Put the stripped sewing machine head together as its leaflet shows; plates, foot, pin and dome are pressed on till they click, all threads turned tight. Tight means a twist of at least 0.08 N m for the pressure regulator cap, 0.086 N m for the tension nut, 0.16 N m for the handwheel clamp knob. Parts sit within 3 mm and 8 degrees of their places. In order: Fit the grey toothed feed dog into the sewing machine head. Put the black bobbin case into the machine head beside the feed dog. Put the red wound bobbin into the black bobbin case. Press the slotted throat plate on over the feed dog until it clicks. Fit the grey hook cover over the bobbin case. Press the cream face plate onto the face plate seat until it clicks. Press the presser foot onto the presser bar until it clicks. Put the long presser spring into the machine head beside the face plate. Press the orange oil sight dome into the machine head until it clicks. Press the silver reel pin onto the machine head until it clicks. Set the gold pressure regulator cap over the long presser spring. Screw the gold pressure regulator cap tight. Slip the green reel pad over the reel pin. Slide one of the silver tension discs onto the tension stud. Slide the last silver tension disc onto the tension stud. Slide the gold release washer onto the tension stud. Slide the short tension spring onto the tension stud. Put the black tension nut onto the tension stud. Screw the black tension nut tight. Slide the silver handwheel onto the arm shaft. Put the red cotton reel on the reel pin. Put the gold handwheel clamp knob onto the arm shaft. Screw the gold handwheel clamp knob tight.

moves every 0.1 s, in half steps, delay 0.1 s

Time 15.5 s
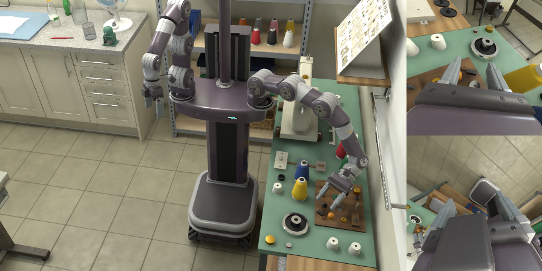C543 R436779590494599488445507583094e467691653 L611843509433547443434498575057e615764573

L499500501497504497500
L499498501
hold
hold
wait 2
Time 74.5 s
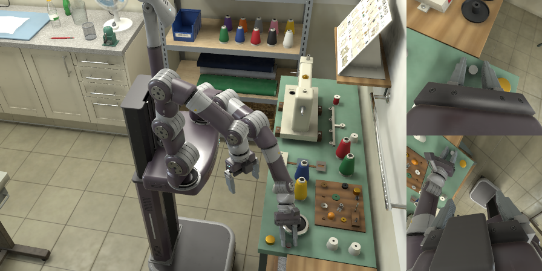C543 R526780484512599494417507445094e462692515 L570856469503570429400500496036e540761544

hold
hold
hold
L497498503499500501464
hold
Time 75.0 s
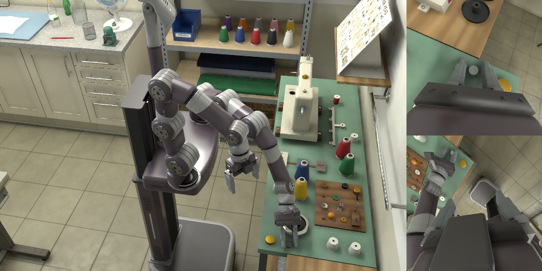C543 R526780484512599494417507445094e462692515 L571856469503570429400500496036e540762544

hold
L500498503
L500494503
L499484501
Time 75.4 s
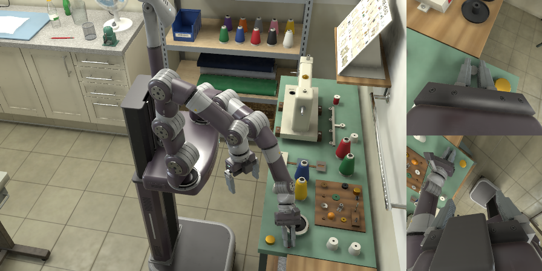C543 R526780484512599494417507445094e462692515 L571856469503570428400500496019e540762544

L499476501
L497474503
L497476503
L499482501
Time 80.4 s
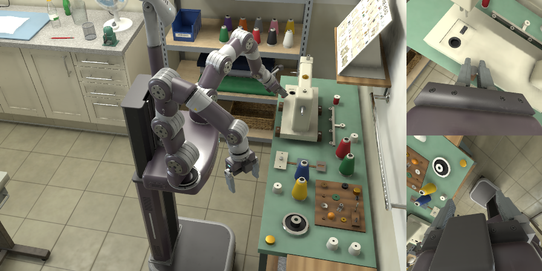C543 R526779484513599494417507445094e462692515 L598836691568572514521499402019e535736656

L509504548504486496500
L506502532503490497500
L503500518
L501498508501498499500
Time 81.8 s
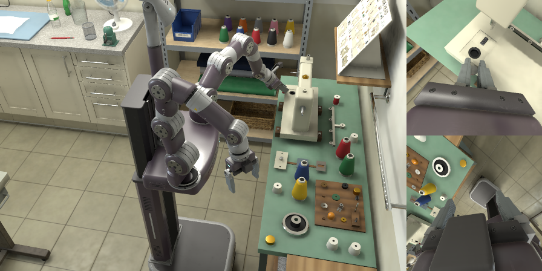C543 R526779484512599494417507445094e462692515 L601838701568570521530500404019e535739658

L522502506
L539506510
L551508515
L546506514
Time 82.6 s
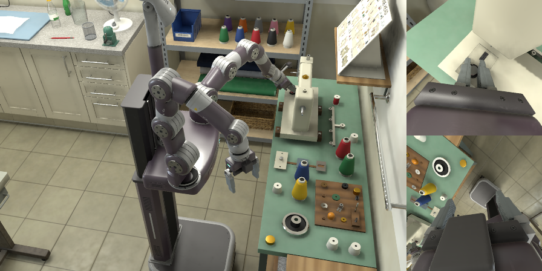C543 R526779484512599494417507445094e463692515 L614841705568570521530500405019e542748659

hold
hold
L499500499
L497502497
L497504497501500501500
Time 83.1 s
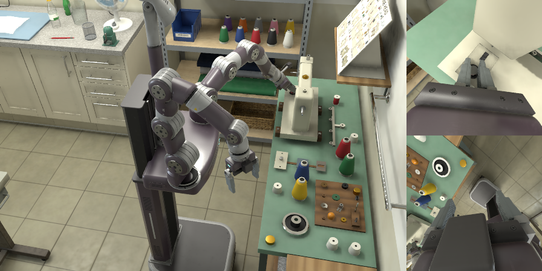C543 R526779484512599494417507445094e462692515 L614842706568570521530500405019e542749659

L499502499
L499504499500500500500
L499502499
L499500499
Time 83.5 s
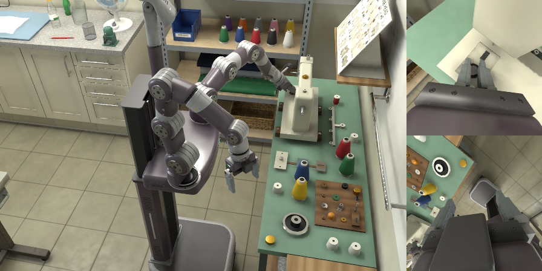C543 R526779484512599494417507445094e462692515 L614843705568570522530501405019e542750659

hold
hold
L499498499500500500510
L499498499500500500508
hold
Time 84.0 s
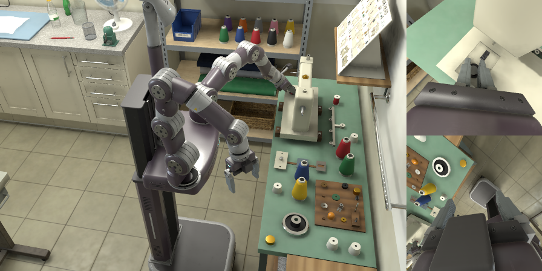C543 R526779484512599494417507445094e463692515 L614843705568570522530501405021e542750659

hold
L497496497
L493486496
L487478494500500500510
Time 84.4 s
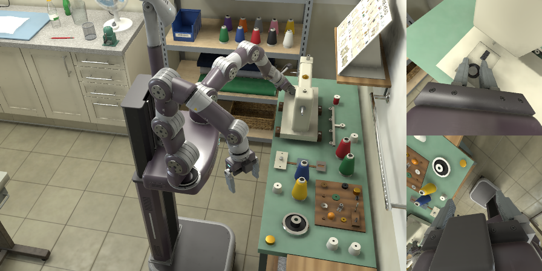C543 R526779484512599494417507445094e462692515 L613843705568571521530501405027e542749659

L465476488
L446480482500500500505
L446482482
L455486484
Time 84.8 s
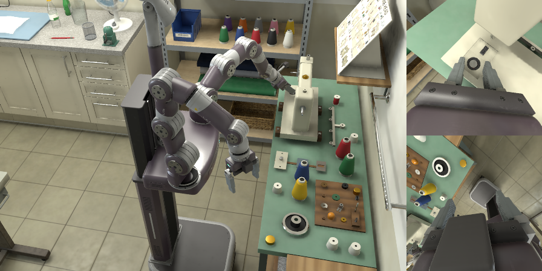C543 R526779484512599494417507445094e463692515 L606839703568570522530501405042e537742658

L470492489
L483496493
L491498495
L497496497500500500503
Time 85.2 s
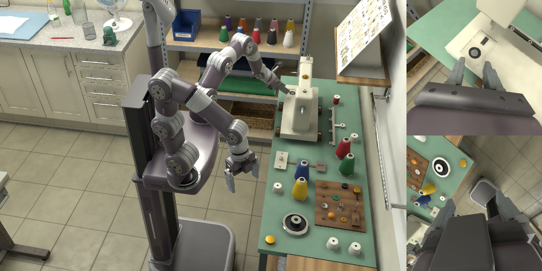C543 R526779484512599494417507445094e462692515 L600837701568570522530501405042e535739658

hold
L499498499
hold
hold
hold
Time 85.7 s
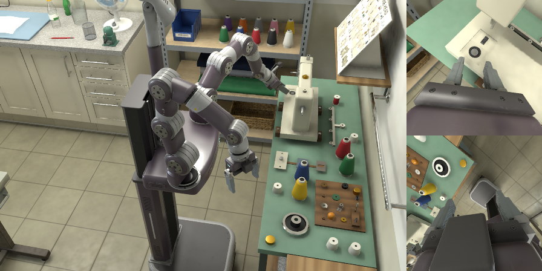C543 R526779484512599494417507445094e462692515 L600837701568570522530501405045e535739658

L496488496500500500509
L491478492500500500536
L485460484
L480446477500500500515
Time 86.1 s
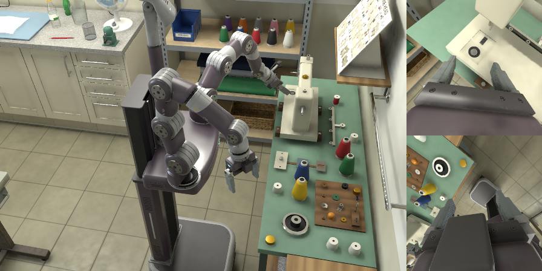C543 R526779484512599494417507445094e463692515 L598833699568570522530501405081e533735656

L479442476
L479446476
L482460481
L488472487
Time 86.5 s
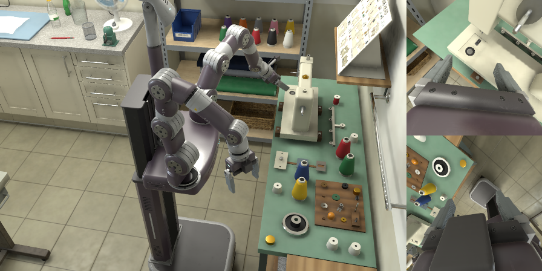C543 R525779484512599494417507445094e462692515 L594822695568570522530501405093e529724651

L492482491
L495488493
L497492495
hold
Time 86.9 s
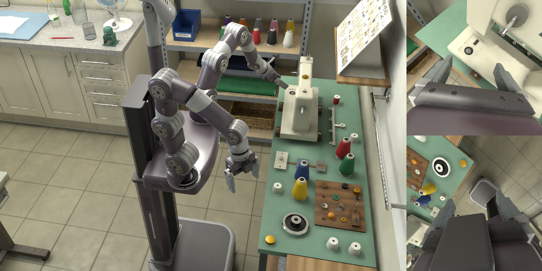C543 R526779484512599494417507445094e462692515 L593819694568570522530501405093e528722650

hold
hold
B500497500
B498489500
B496478500
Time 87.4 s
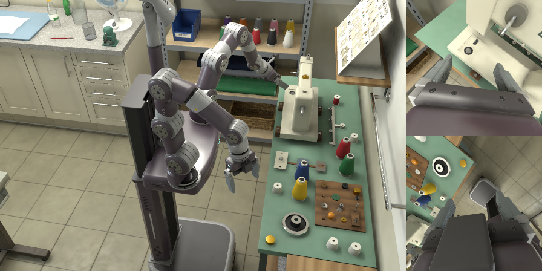C543 R526779484512599493417507445094e462692515 L593820694568571521530500405093e528722649

B494466500
B493456499
L497494495 B491447499
B490441500
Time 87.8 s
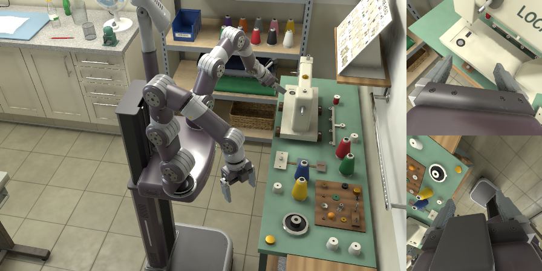C543 R520779471512599493417507445094e458692502 L588819681568571521530500404093e522721636

B490438500
B490436499
B489437499
B489440500
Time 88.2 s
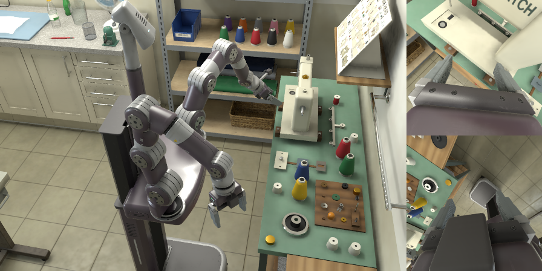C543 R509779442512599494417507445094e445692470 L577819652568571521529500404093e510722604

B491446500
B493453499
B494462499
B495473500
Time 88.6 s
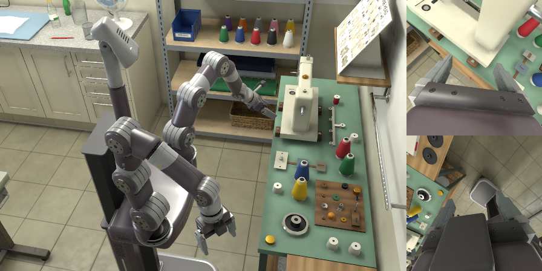C543 R500779420513599494416507445094e437692451 L568819629568570521529501404093e503722585

B497484500
hold
hold
hold
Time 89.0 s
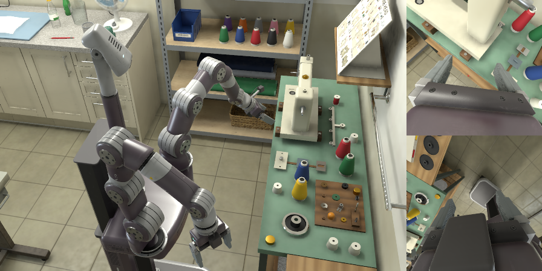C543 R498779415513599494416507446094e435692447 L566819624568570521529501404093e501722581

hold
hold
hold
hold
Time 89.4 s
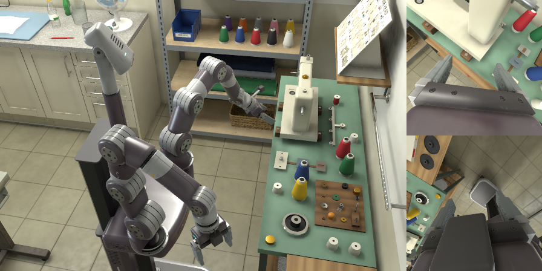C543 R498779415512599494416507446094e435692447 L567819625568571521529501404093e501722581

hold
hold
hold
L509502490500504500500
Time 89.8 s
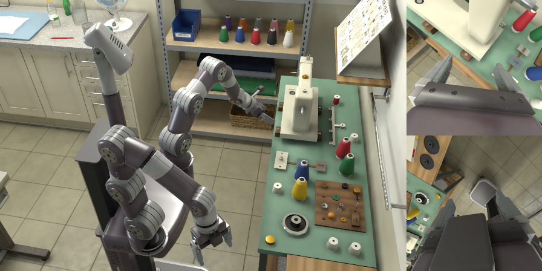C543 R498779416512599493416507446094e435692447 L567819625568571521529500404093e501722581

L521506479500508497500
L540516461498512493500
L558524447497518492500
L570530436497522492500
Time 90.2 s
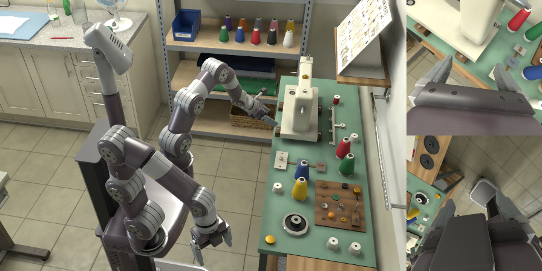C543 R498779415513599494416507446094e435692447 L573823619571569515522499403093e506726580

L576532429498522490500
L579532429499522489500
L581532430498524487500
L581532433499522486500
